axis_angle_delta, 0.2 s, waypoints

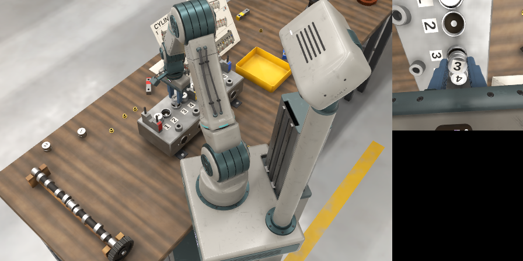R 130 -412 163, 0 1 -100, 60 -80 -1, 30. Base. Camera 278 610 1312, -13 -59 -80, -98 22 0

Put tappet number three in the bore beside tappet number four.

position: 0.0 0.0 -1.0; rotation: 0.29 0.14 0.95 0.4; gripper: 2.0
base: 0.0 0.0 0.0
